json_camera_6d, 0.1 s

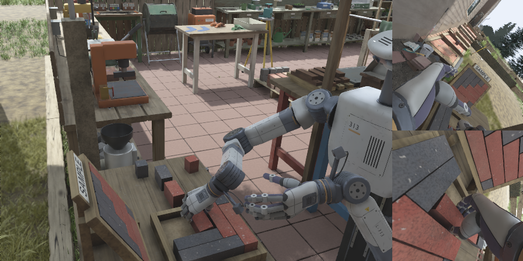R 7 294 1191, -5 58 82, -92 30 -27, 44, tips 15 18 124, 21 76 126, 4 77 126, -12 69 121, -27 72 109. L 157 144 857, -84 -11 52, 52 -40 75, 96, tips 15 12 123, 21 -106 124, 4 -106 125, -13 -107 122, -28 -104 102. Base. Camera 887, 4 -89 -45
{"right": {"position": [0.007, 0.294, 1.191], "rotation": [0.397, 0.761, -0.513, -0.917, 0.299, -0.266], "gripper": 0.044, "thumb": [0.015, 0.018, 0.124], "index": [0.021, 0.076, 0.126], "middle": [0.004, 0.077, 0.126], "ring": [-0.012, 0.069, 0.121], "little": [-0.027, 0.072, 0.109]}, "left": {"position": [0.157, 0.144, 0.857], "rotation": [-0.123, -0.910, -0.397, 0.523, -0.399, 0.753], "gripper": 0.096, "thumb": [0.015, 0.012, 0.123], "index": [0.021, -0.106, 0.124], "middle": [0.004, -0.106, 0.125], "ring": [-0.013, -0.107, 0.122], "little": [-0.028, -0.104, 0.102]}, "base": [0.000, 0.000, 0.000]}

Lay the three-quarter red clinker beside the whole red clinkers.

{"right": {"position": [0.008, 0.294, 1.192], "rotation": [0.397, 0.762, -0.512, -0.916, 0.299, -0.266], "gripper": 0.031, "thumb": [0.016, 0.017, 0.124], "index": [0.021, 0.077, 0.126], "middle": [0.004, 0.077, 0.126], "ring": [-0.012, 0.070, 0.121], "little": [-0.027, 0.073, 0.109]}, "left": {"position": [0.158, 0.144, 0.858], "rotation": [-0.122, -0.910, -0.397, 0.523, -0.399, 0.753], "gripper": 0.096, "thumb": [0.015, 0.012, 0.123], "index": [0.021, -0.106, 0.124], "middle": [0.004, -0.106, 0.125], "ring": [-0.013, -0.107, 0.122], "little": [-0.028, -0.104, 0.102]}, "base": [0.000, 0.000, 0.000]}
